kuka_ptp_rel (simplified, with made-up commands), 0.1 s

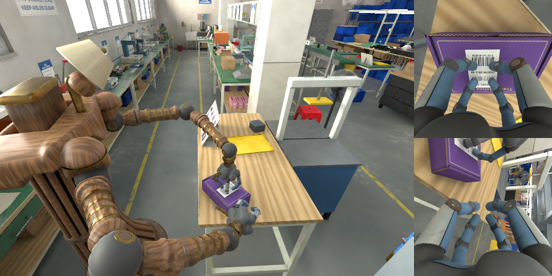R joints 72 107 -125 108 35 20 109, 734 -344 185, 60 66 -45, 78 -38 49, 27, tips 0 -23 179, 22 0 179, 0 23 179, -23 0 179. L joints 9 91 -100 80 91 -80 49, 713 -103 104, 2 1 -100, -92 38 -2, 45, tips 0 32 179, 32 0 179, 0 -32 179, -32 0 179. Torso joints 280. Base. Camera 396 -914 1019, 19 82 -54, 97 -23 0

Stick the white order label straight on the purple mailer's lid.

R: GRIP(26.7)
L: PTP_REL {A1 0.02, A2 -0.10, A3 0.06, A4 1.19, A5 -0.32, A6 -0.03, A7 1.20}
L: GRIP(44.7)
